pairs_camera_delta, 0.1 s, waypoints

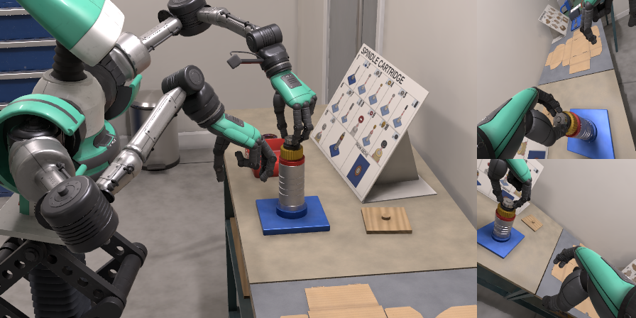R 7 29 1537, 2 91 41, 100 -5 6, 67, tips 15 6 125, 24 87 126, 6 87 126, -10 40 66, -21 39 60. L 117 -52 1745, 4 91 42, -62 -31 72, 23, tips 18 -27 124, 23 -65 125, 7 -65 125, -10 -42 56, -22 -42 51. Camera 875, -2 -91 -41

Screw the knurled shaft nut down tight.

R: position x=+0 y=+1 z=+0 rotation rx=+0.0 ry=+0.0 rz=+0.1 grip=+1 thumb thumb_x=+0 thumb_y=+0 thumb_z=+0 index index_x=+0 index_y=+0 index_z=+0 middle middle_x=+0 middle_y=-1 middle_z=+0 ring ring_x=+0 ring_y=+0 ring_z=+0 little little_x=+0 little_y=+0 little_z=+0 | L: position x=+2 y=+1 z=+2 rotation rx=+0.5 ry=+22.6 rz=+10.7 grip=-14 thumb thumb_x=-1 thumb_y=-34 thumb_z=-14 index index_x=-2 index_y=+15 index_z=-5 middle middle_x=-1 middle_y=+15 middle_z=-6 ring ring_x=+0 ring_y=+0 ring_z=+0 little little_x=+1 little_y=+0 little_z=+0
